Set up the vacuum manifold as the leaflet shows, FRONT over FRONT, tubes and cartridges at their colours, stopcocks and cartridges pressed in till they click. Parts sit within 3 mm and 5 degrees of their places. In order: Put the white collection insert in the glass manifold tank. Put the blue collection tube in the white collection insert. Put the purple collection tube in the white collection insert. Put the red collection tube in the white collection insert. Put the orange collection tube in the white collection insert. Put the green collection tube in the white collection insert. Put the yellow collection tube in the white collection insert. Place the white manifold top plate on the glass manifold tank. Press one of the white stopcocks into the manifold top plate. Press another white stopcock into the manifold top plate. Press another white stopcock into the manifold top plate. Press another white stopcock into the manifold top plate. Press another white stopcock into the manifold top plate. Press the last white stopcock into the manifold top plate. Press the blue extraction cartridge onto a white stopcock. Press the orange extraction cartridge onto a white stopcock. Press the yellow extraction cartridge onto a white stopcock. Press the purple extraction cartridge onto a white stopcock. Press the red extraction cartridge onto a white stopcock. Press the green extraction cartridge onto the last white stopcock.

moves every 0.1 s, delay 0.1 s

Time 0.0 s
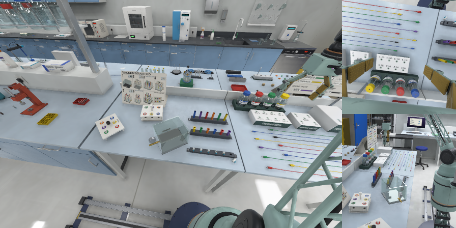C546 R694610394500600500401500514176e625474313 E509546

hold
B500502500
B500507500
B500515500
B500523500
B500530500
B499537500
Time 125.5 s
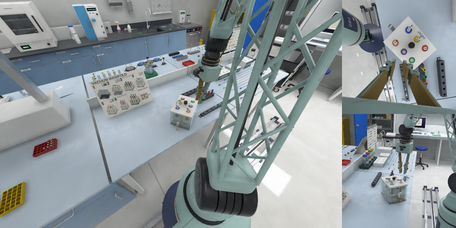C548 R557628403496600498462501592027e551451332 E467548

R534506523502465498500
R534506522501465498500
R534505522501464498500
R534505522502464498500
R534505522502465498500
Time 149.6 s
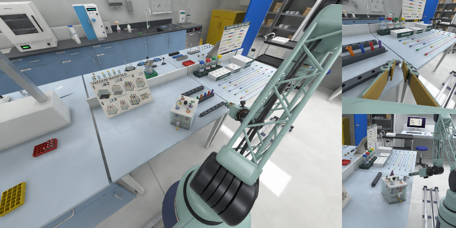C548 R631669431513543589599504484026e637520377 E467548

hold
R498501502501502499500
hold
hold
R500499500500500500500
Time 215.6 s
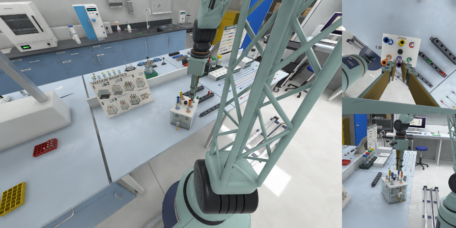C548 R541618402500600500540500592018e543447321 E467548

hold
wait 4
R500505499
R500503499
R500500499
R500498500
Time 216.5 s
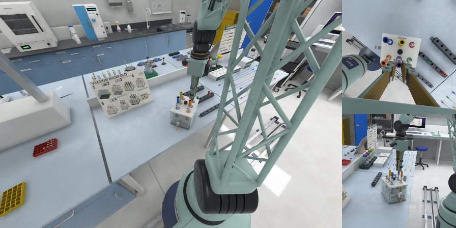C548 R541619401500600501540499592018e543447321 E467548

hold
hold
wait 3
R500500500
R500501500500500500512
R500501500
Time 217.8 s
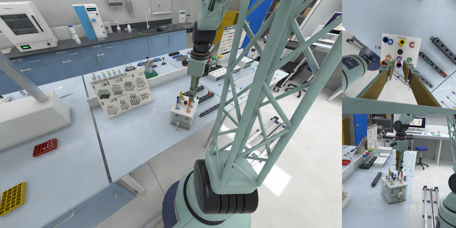C548 R541618401500600500540500592030e543447321 E467548

R501478501
R503473504500500500505
R509479512
R516491521
R525503533
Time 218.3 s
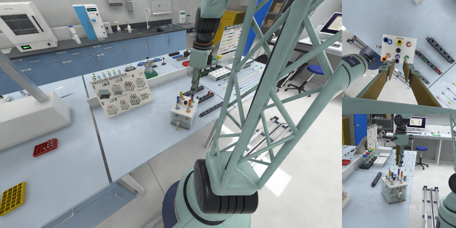C548 R545608406500600501540499592035e544446317 E467548

R530508539
R533511542
R534512543
R534511543
R534511544
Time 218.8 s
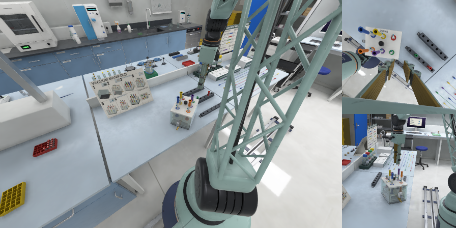C548 R561613427499600499540502592035e551453337 E467548

R534512544
R534512543
R534512543
R534511544
R534511544
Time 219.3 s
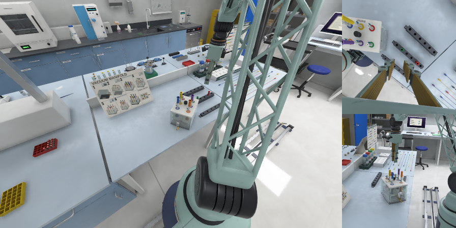C548 R578618449499600499540502592035e560464357 E467548

R534512544
R533513542
R530516539
R523524530
R515535520
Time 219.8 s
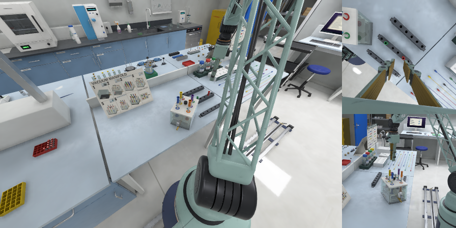C548 R593626469499600498540502592035e570478374 E467548

R506546509
R501552502
R500551500
R500545500
R499533499
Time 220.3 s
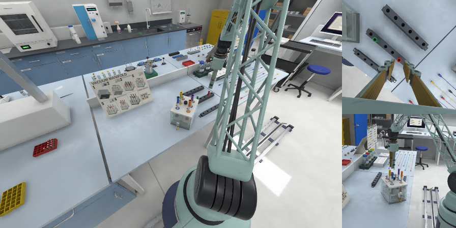C548 R595650471500600499540501592035e573489385 E467548

R499521499
R499509500
hold
hold
hold
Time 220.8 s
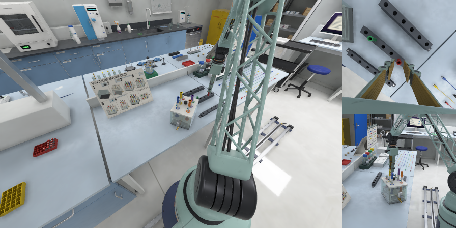C548 R595656471500600500540500592035e573491387 E467548

hold
R500504500
R500507500
R500513500
R500515500
R500514500
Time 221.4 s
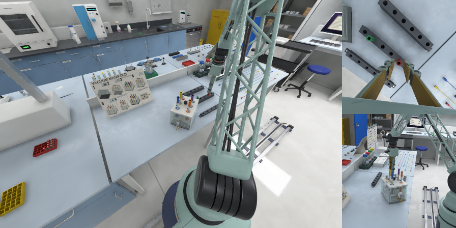C548 R595659471500600500540500592035e574493389 E467548

R500510500
R500505500
R500502500
hold
R500499500500500500465
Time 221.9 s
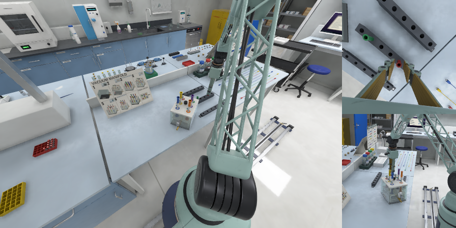C548 R595663471500600500540500592035e574494390 E467548

hold
R500500500
hold
hold
hold
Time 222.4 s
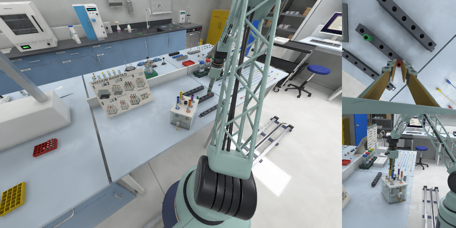C548 R595663471500600500540500592018e574494390 E467548

R500499500
R500494500
R500486500
R500473500
R498462499
R491454493
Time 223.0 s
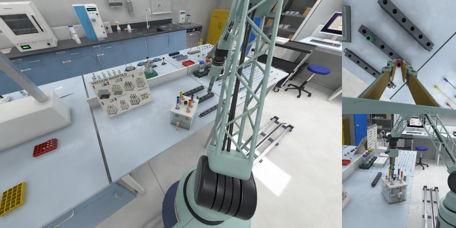C548 R595655471500600501540499592018e573489385 E467548

R482455486
R471463479
R463471474
R459477470
R458478469
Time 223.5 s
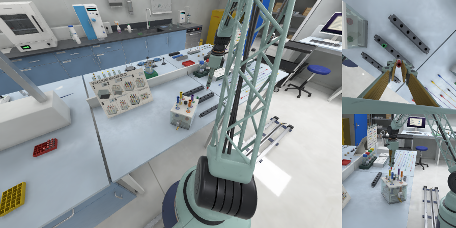C548 R582636462501600502540498592018e562473370 E467548

R458479469
R458479469
R458478469
R458478469
R458479469
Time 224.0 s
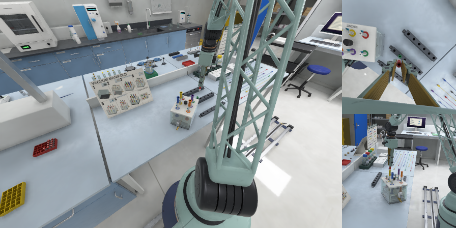C548 R561624446501600502540497592018e550461354 E467548

R458479469
R457478469
R458478470
R460480471
R464483473
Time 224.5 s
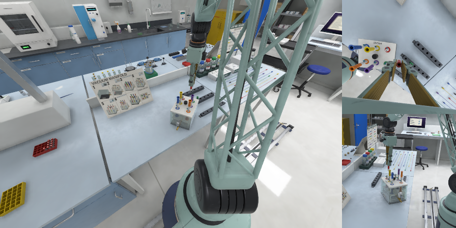C548 R539613430502600502540497592018e540452336 E467548

R472494479
R480504486
R490513494
R496514498
R500510500
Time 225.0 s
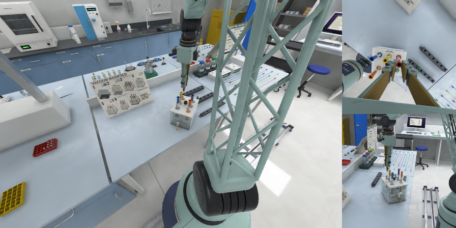C548 R528613422501600500540499592018e537451333 E467548

hold
hold
hold
hold
R500504500
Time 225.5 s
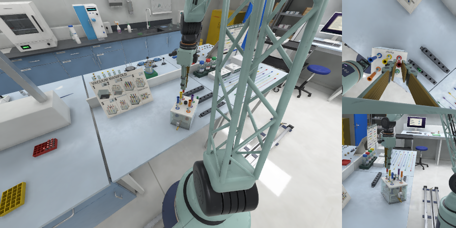C548 R528615422500600500540500592018e537452334 E467548

R500508500501500500500
R500511500
R500510500
R500511500
R500512500
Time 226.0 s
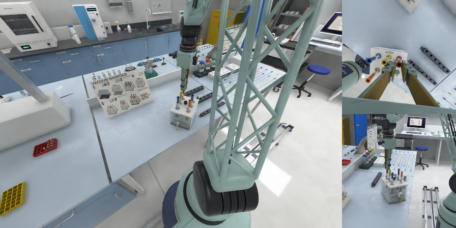C548 R528618422500600501540499592018e537452336 E467548

hold
R500507499
hold
hold
hold
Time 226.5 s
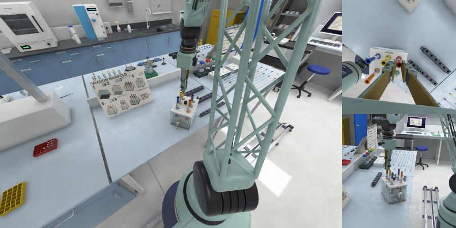C548 R528619422500600502540499592018e537453336 E467548

R500505500
R500503500
R500500500
R500498500
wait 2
R500499500
